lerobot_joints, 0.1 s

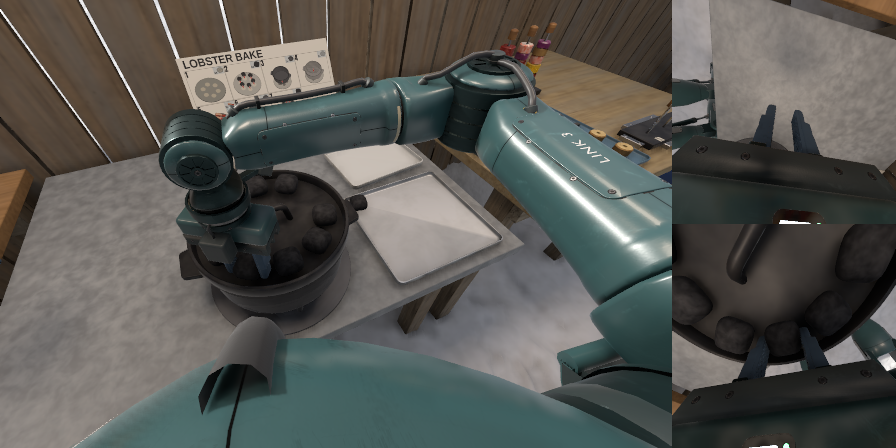R joints 91 7 -92 100 90 -88 118, 366 54 160, 0 0 -100, -42 -91 0, 43. L joints 114 75 -111 107 -84 90 -49, 412 388 208, 1 0 -100, 98 18 1, 24. Torso joints 322. Base. Camera 104 -19 527, 64 -16 -75, -25 -97 0
{"right_j1.pos": 90.8, "right_j2.pos": 7.0, "right_j3.pos": -92.4, "right_j4.pos": 99.9, "right_j5.pos": 90.2, "right_j6.pos": -87.6, "right_j7.pos": 117.6, "right_grip.pos": 39, "left_j1.pos": 114.4, "left_j2.pos": 75.0, "left_j3.pos": -111.2, "left_j4.pos": 106.7, "left_j5.pos": -83.6, "left_j6.pos": 90.1, "left_j7.pos": -49.1, "left_grip.pos": 22, "t1.pos": 321.6, "forward.pos": 0.0, "left.pos": 0.0, "turn_left.pos": 0.0}

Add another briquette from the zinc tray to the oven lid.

{"right_j1.pos": 90.5, "right_j2.pos": 7.0, "right_j3.pos": -92.7, "right_j4.pos": 99.9, "right_j5.pos": 89.9, "right_j6.pos": -87.3, "right_j7.pos": 117.7, "right_grip.pos": 52, "left_j1.pos": 114.4, "left_j2.pos": 75.0, "left_j3.pos": -111.1, "left_j4.pos": 106.8, "left_j5.pos": -83.6, "left_j6.pos": 90.2, "left_j7.pos": -49.0, "left_grip.pos": 22, "t1.pos": 321.3, "forward.pos": 0.0, "left.pos": -0.1, "turn_left.pos": 0.0}
